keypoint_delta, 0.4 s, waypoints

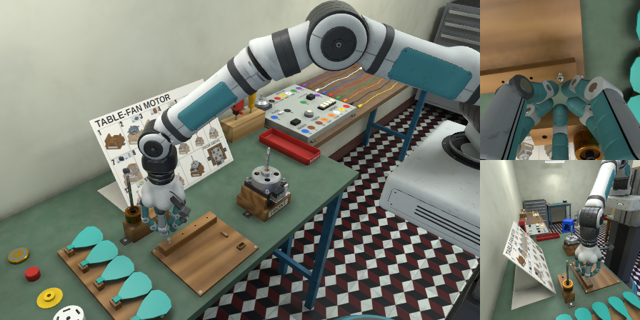R -155 674 679, 1 100 0, -96 1 27, 16, tips 0 -16 147, 16 -5 147, 10 13 146, -9 13 147, -16 -5 147. Base. Camera 761, 2 57 82, 100 -4 0

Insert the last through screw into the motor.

R505540494494499500503499498i500500500m500500500r500500500l501499500 B500500500
